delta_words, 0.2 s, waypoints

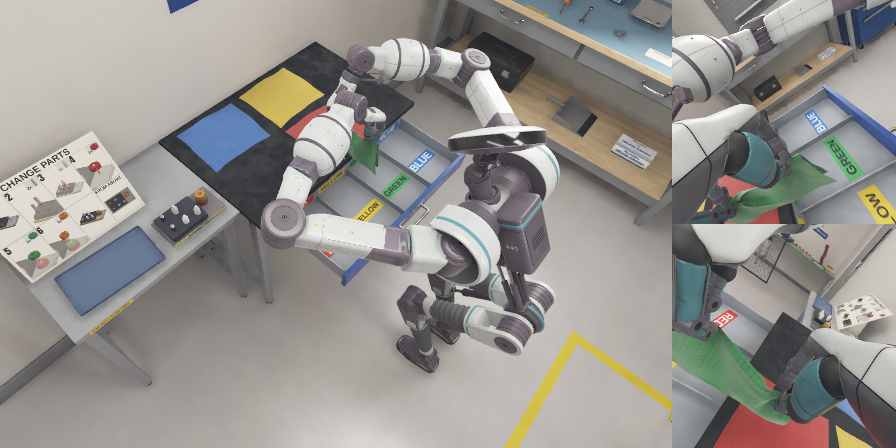R 88 1202 1214, -1 100 0, -66 -1 -75, 0, tips 21 44 154, 30 62 155, 7 63 154. L 198 1164 1105, 0 100 0, -66 0 -75, 0, tips 24 -60 151, 30 -79 153, 6 -63 153. Base. Camera 2158, 6 84 54, 100 -7 0

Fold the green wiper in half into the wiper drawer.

R right 25 down 2 away 2 tipaway 0t503532487i499480491m500491495 L right 27 down 1 away 3 tipaway 0 open 1t501479490i499512496m501507496
